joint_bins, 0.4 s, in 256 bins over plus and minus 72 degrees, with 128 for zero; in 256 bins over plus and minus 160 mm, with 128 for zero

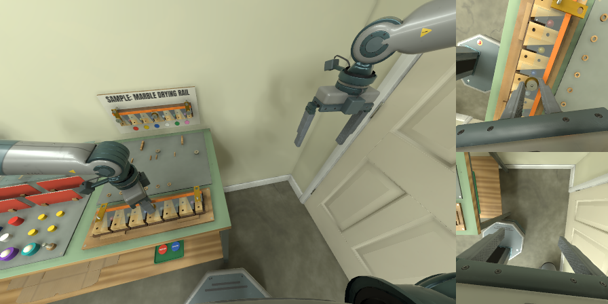R joints -26 135 29 122 -57 66 -134, 475 -321 277, 0 0 -100, 0 -100 0, 128. L joints 98 57 -113 140 -101 76 27, 403 264 61, 0 0 -100, 83 56 1, 33. Torso joints 726. Base. Camera 135 -6 597, 70 -5 -72, -7 -100 0

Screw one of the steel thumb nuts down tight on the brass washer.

128 128 128 128 128 128 128 255 125 129 132 127 129 130 206 65 128 128 128 128
